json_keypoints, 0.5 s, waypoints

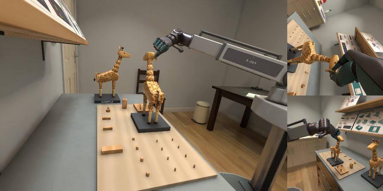R 725 -87 341, 61 20 -77, 9 94 32, 0, tips 16 39 121, 18 54 121, 7 33 70, -8 28 64, -17 31 56. Camera 732 745 354, 4 -96 -28, -99 -7 10
{"arm": {"points": [652.2, -110.9, 433.2, 724.0, -96.0, 337.8, 725.9, -77.2, 344.1], "thumb": [15.9, 39.3, 121.4], "index": [17.8, 54.3, 120.5], "middle": [6.6, 32.5, 70.1], "ring": [-8.2, 28.3, 64.4], "little": [-16.9, 30.9, 56.4]}}

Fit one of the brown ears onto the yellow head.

{"arm": {"points": [688.7, -81.3, 485.6, 758.3, -38.3, 397.2, 753.8, -20.3, 404.7], "thumb": [18.1, 50.4, 117.3], "index": [18.5, 44.7, 117.0], "middle": [6.5, 32.5, 70.3], "ring": [-8.2, 28.5, 63.3], "little": [-16.1, 31.0, 57.2]}}
